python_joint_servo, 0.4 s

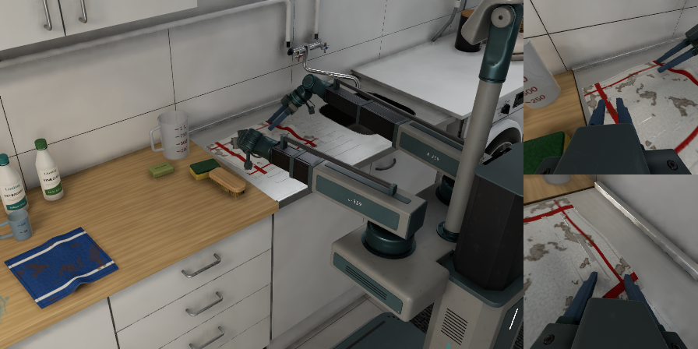R joints 4 159 159 36 -66 -62, 870 -92 16, 43 51 -74, 77 -63 1, 50. L joints 8 57 64 41 -41 -49, 759 162 74, 80 -32 -50, -37 -93 0, 20. Torso joints 548. Camera -625 1175 1073, 65 -53 -55, -63 -78 0
right.servo_j([0.062, 0.159, 0.159, 0.631, -1.158, -1.090])
right.gripper.move(0.050)
left.servo_j([0.132, 0.057, 0.064, 0.712, -0.715, -0.850])
left.gripper.move(0.020)
torso.move(0.548)

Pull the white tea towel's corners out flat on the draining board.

right.servo_j([0.058, 0.157, 0.157, 0.622, -1.158, -1.083])
right.gripper.move(0.040)
